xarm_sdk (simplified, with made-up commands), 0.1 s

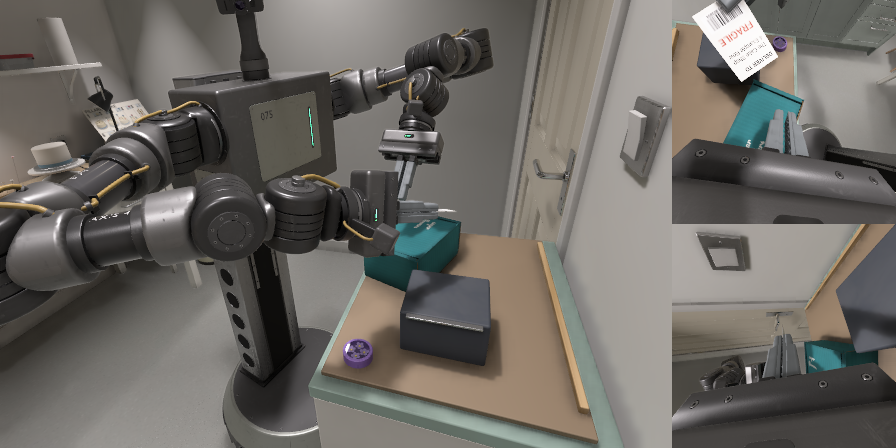R 549 -157 202, 45 86 -24, 11 -32 -94, 0. L 445 -46 168, 7 -64 -77, -99 -11 0, 5. Base. Camera 736 -605 431, -56 69 -45, 80 59 -8
right.set_servo_cartesian([549.4, -156.6, 201.5, -104.4, -13.9, -23.8])
right.set_gripper_position(2)
left.set_servo_cartesian([445.1, -45.7, 168.0, 179.9, -40.0, -83.7])
left.set_gripper_position(38)
base.move(0.0, 0.0, 0.0)

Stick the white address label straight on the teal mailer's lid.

right.set_servo_cartesian([534.6, -127.2, 198.2, -107.0, -16.3, -14.2])
right.set_gripper_position(3)
left.set_servo_cartesian([445.1, -45.8, 168.1, 179.9, -40.0, -83.7])
left.set_gripper_position(58)
